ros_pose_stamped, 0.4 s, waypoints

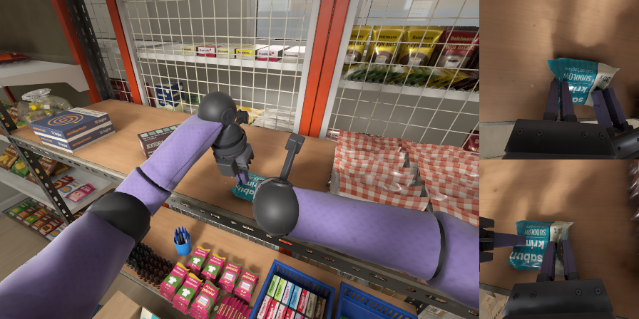R 470 117 24, 80 23 -56, 20 -97 -11, 11. L 480 193 25, 28 -13 -95, 0 -99 14, 3. Camera 136 40 323, 76 35 -55, 42 -91 0
right_pose: {position: {x: 0.4705, y: 0.1168, z: 0.0238}, orientation: {x: -0.881, y: -0.065, z: -0.459, w: 0.096}}
right_gripper: {position: 0.0111}
left_pose: {position: {x: 0.4797, y: 0.1929, z: 0.0248}, orientation: {x: 0.988, y: 0.010, z: 0.141, w: 0.067}}
left_gripper: {position: 0.0034}

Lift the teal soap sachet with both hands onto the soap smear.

right_pose: {position: {x: 0.4702, y: 0.1161, z: 0.0218}, orientation: {x: -0.882, y: -0.065, z: -0.458, w: 0.095}}
right_gripper: {position: 0.0300}
left_pose: {position: {x: 0.4795, y: 0.1932, z: 0.0228}, orientation: {x: 0.988, y: 0.010, z: 0.140, w: 0.067}}
left_gripper: {position: 0.0317}
